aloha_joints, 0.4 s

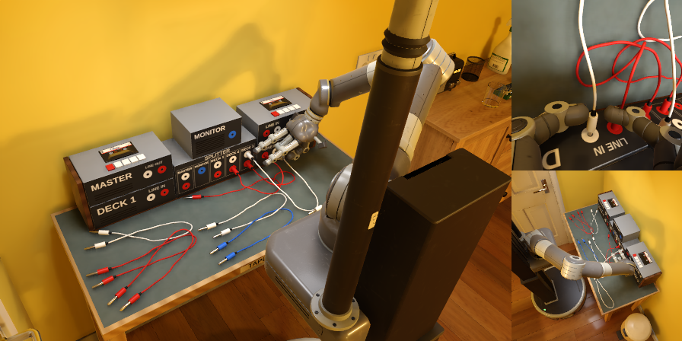R joints 69 63 47 94 -36 51 -128, 584 -227 57, 17 41 -89, -9 91 40, 18, tips 0 -22 158, 30 122 159, 0 19 160, -30 122 159. Torso joints 803. Camera -363 570 996, 63 -45 -63, -55 -83 4
[1.196, 1.107, 0.821, 1.632, -0.629, 0.899, -2.240, 0.12, 0.000, -0.022, 0.158, 0.030, 0.122, 0.159, 0.000, 0.019, 0.160, -0.030, 0.122, 0.159, 0.803]

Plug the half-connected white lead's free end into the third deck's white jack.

[1.193, 1.108, 0.821, 1.629, -0.629, 0.902, -2.240, 0.06, 0.000, -0.017, 0.158, 0.030, 0.124, 0.157, 0.000, 0.014, 0.160, -0.030, 0.125, 0.157, 0.803]
